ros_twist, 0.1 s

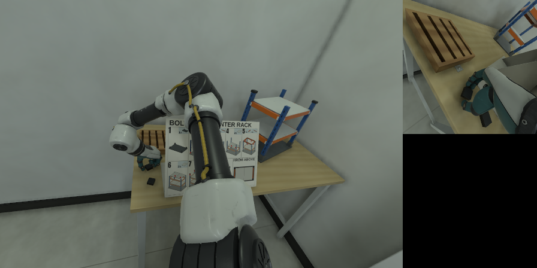R 368 -578 15, -1 0 -100, -52 -85 0, 37, tips 15 21 124, 24 73 125, 7 73 125, -10 40 66, -21 39 60. Base. Head -76 29. Camera 113 -94 555, 10 -84 -53, -95 -24 19

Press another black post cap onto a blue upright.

twist: {linear: {x: 0.000, y: 0.000, z: 0.000}, angular: {x: 0.00, y: 0.00, z: 0.00}}
gripper: {position: 0.028}
thumb: {thumb_x: 0.000, thumb_y: 0.000, thumb_z: 0.000}
index: {index_x: 0.000, index_y: 0.000, index_z: 0.000}
middle: {middle_x: 0.000, middle_y: 0.000, middle_z: 0.000}
ring: {ring_x: 0.000, ring_y: 0.000, ring_z: 0.000}
little: {little_x: 0.000, little_y: 0.000, little_z: 0.000}
cmd_vel: {linear: {x: 0.000, y: 0.000}, angular: {z: 0.00}}
head: {pan: 0.00, tilt: 0.00}
